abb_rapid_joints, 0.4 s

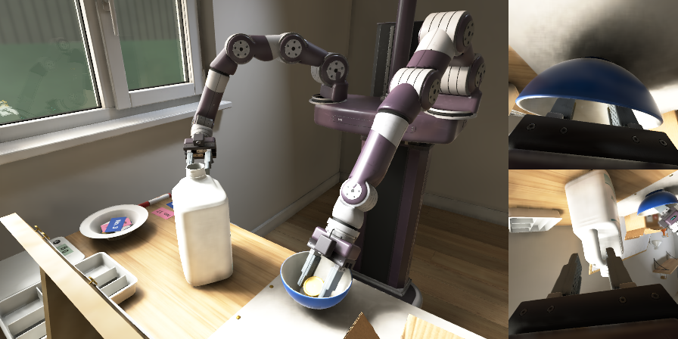R joints 41 63 13 81 -93 -68 25, 549 -335 184, 68 64 -37, -68 73 1, 40. L joints -10 51 71 23 94 2 -94, 606 87 31, 56 -12 -82, 19 98 -2, 46. Torso joints 746. Camera 1093 349 532, -70 -61 -38, -64 76 -3
T_ROB_R: MoveAbsJ [40.5,63.3,13.0,80.7,-93.2,-67.9,25.3], vmax, fine, tool0;
T_ROB_R: g_MoveTo 40.1;
T_ROB_L: MoveAbsJ [-9.8,51.0,70.7,23.1,93.6,1.5,-93.7], vmax, fine, tool0;
T_ROB_L: g_MoveTo 46.1;
Set_torso [745.5];

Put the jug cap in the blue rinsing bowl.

T_ROB_L: MoveAbsJ [-9.8,51.0,70.4,23.4,93.6,1.5,-93.7], vmax, fine, tool0;
T_ROB_L: g_MoveTo 56.1;
